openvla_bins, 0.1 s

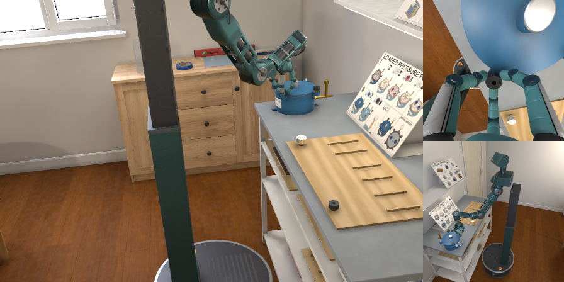R 313 -219 1873, 8 89 45, 74 25 -62, 26, tips 0 -20 151, 19 11 152, -18 11 151. Base. Camera 782, -8 -89 -45

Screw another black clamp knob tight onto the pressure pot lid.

128 128 128 130 157 142 17 128 125 130 131 129 130 125 129 130 128 128 128
